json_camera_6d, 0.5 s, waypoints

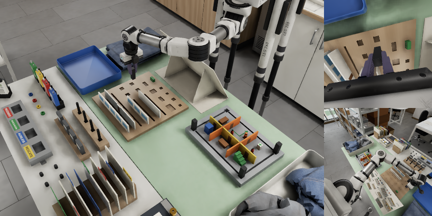R -155 -196 1618, -1 70 71, 80 -42 42, 19. Base. Camera 1138, 0 -70 -71
{"arm": {"position": [-0.155, -0.196, 1.618], "rotation": [-0.595, -0.578, 0.559, 0.804, -0.421, 0.420], "gripper": 0.019}, "base": [0.000, 0.000, 0.000]}

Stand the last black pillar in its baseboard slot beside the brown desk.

{"arm": {"position": [-0.070, -0.154, 1.507], "rotation": [-0.588, -0.580, 0.563, 0.809, -0.416, 0.416], "gripper": 0.000}, "base": [0.000, 0.000, 0.000]}
